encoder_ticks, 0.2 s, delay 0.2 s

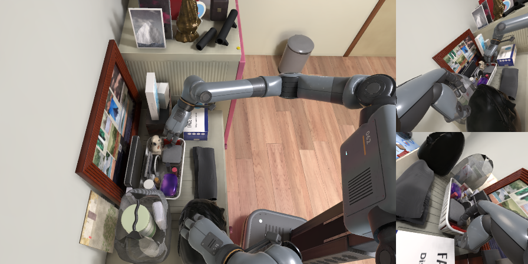R joints 44 35 -31 79 78 -62 -54, 684 -116 1164, 24 9 -97, 22 96 14, 11, tips 17 27 123, 25 66 125, 6 44 75, -13 40 67. L joints 4 75 10 138 76 -64 26, 495 234 1360, 11 -17 -98, -89 42 -18, 30, tips 17 -24 123, 26 -70 125, 6 -70 125, -15 -70 121. Torso joints 925. Camera 494 361 2058, 10 -50 -86, -97 -22 2
2544,2449,1695,2949,2930,1340,1438,11,17,27,123,25,66,125,6,44,75,-13,40,67,2093,2900,2157,3620,2914,1316,2342,30,17,-24,123,26,-70,125,6,-70,125,-15,-70,121,925

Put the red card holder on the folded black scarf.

2541,2440,1689,2935,2926,1350,1427,7,17,31,123,25,62,124,6,44,74,-13,40,65,2093,2900,2156,3619,2914,1316,2341,30,17,-24,123,26,-70,125,6,-70,125,-14,-70,121,925
